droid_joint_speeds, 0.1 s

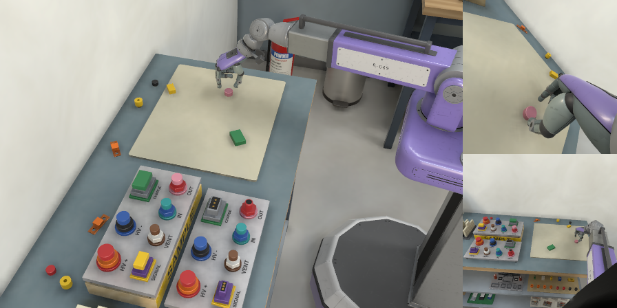R joints 7 86 111 24 -56 -42, 728 -13 49, 0 0 -100, 90 44 0, 21, tips 15 20 122, 15 75 123, 7 36 87, -9 31 78, -18 32 70. Torso joints 696. Base. Camera 230 1204 1086, 25 -64 -72, -93 -38 1

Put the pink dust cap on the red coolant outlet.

[0.01, -0.06, 0.000, 0.02, 0.05, -0.04, 0.77, 0.002, 0.012, -0.001, 0.000, -0.011, 0.000, 0.000, 0.000, 0.000, 0.000, 0.000, 0.000, 0.000, 0.000, 0.000, 0.000, 0.000, 0.000, 0.00]
